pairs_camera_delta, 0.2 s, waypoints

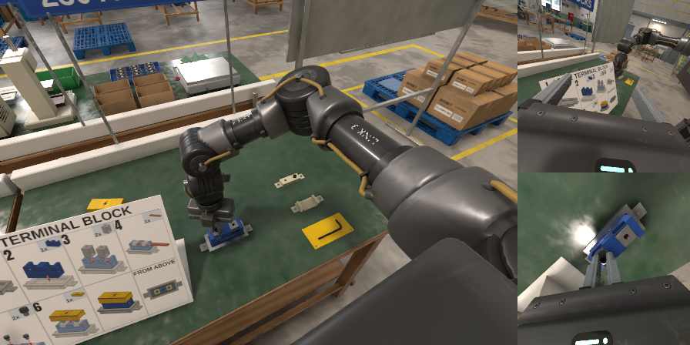R -122 161 702, -1 70 72, 99 9 -8, 12. L -530 209 268, 58 -51 63, 81 39 -44, 110. Head -29 46. Camera 1510, 0 -70 -72

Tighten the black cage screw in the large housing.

R: position x=+1 y=+0 z=+1 rotation rx=-0.1 ry=+20.0 rz=+20.6 grip=-12 | L: position x=+0 y=+0 z=+0 rotation rx=+0.0 ry=+0.1 rz=+0.1 | head pan=+0.1 tilt=-0.1
